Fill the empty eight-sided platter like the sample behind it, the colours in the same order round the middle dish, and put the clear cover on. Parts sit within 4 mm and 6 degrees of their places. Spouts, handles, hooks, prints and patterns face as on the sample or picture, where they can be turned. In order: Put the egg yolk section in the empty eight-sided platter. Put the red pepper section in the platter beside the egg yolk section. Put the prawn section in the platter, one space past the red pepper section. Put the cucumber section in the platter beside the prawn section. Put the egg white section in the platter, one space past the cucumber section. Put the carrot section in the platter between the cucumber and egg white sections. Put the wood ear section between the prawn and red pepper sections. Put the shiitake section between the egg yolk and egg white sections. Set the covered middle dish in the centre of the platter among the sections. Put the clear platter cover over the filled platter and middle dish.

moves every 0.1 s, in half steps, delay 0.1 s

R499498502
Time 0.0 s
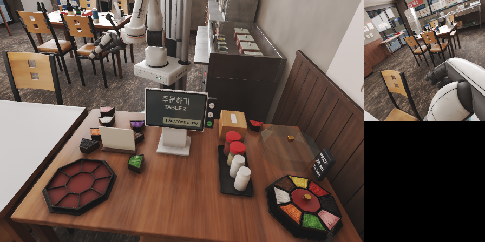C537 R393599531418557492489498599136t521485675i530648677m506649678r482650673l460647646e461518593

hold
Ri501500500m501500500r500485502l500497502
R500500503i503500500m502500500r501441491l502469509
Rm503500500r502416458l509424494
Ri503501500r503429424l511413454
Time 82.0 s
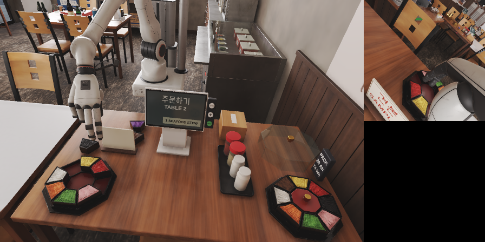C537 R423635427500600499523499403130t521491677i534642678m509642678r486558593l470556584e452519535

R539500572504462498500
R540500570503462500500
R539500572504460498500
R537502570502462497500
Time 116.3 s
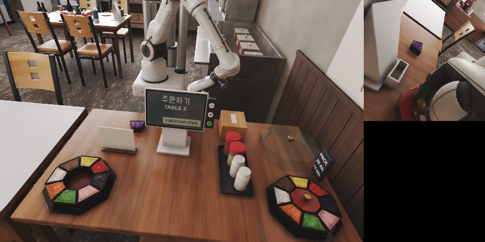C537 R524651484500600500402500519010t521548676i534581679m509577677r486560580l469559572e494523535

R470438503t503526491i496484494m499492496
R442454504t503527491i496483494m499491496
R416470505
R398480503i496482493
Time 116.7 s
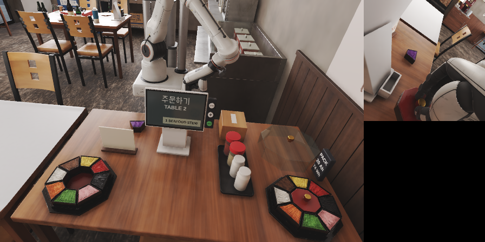C537 R515639484501600500402501519008t521549676i535581679m508576677r486561579l469559572e484518542

R390482500
R390482497
R388482493
R390482487499498504500
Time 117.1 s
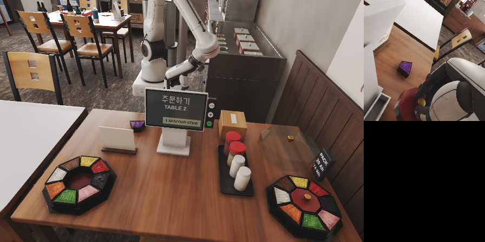C537 R492636484502600500402502519008t521549676i535581679m508576677r486561579l469559572e471515552

R389482482
R391482476
R393482470t504526491i495481493m500493497
R396482462
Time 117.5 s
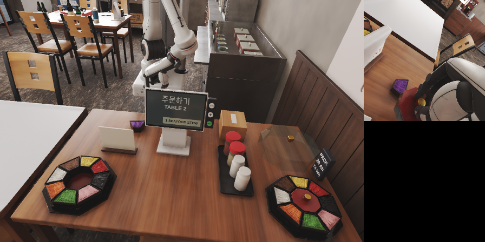C537 R469632480502600501402501518008t521549676i535581679m508576677r486561579l469559572e465514559

R399480454
R402478447
R407480440
R412480434i495480492
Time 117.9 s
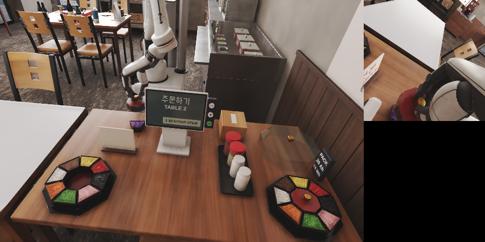C537 R448628470502600501402501518008t522549676i535581679m508576677r486561579l469559572e465514556

R415482426498498503500
R423484420
R429488414
R437494408
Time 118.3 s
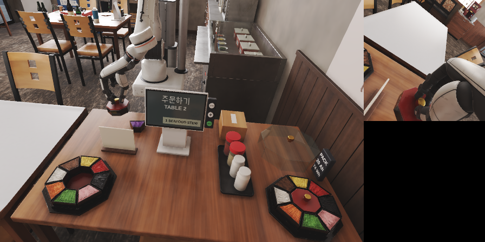C537 R432625456502600501402502517008t522549676i536581679m508576677r486561579l469559572e465515547

R443498402
R448500399498498503500
R456500399
R462504397
